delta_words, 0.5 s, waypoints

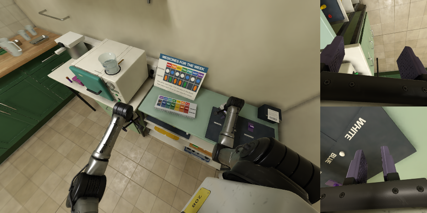R 473 745 357, 0 100 0, -50 0 87, 27. L -180 636 245, 0 100 0, -74 0 -67, 94. Base. Camera 1713, 0 87 50, 100 0 0

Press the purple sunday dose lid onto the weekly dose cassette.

R right 124 down 1 near 38 cw 43 L right 0 B500500500
